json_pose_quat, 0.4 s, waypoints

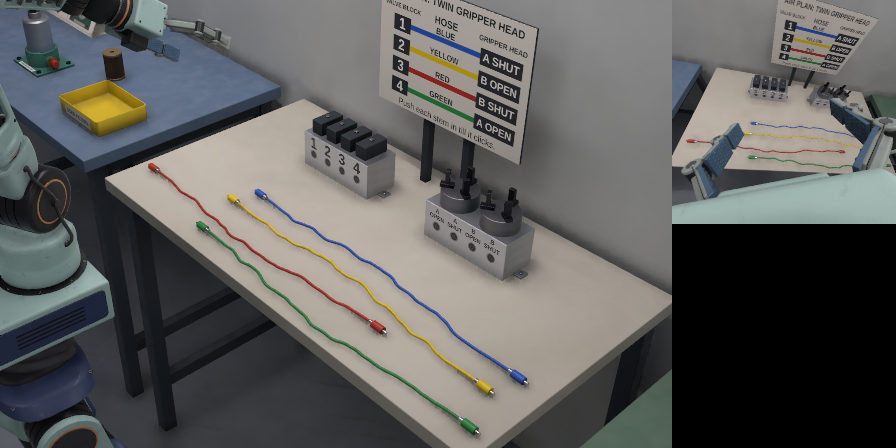R 453 120 445, 80 -8 -60, 21 -90 39, 138. Base. Camera -378 -1250 1156, 53 63 -57, 77 -64 0
{"arm": {"position": [0.453, 0.120, 0.445], "rotation": [0.134, 0.874, 0.185, 0.429], "gripper": 0.138}, "base": [0.000, 0.000, 0.000]}

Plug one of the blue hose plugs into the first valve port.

{"arm": {"position": [0.452, 0.121, 0.445]}, "base": [0.008, -0.013, 0.018]}
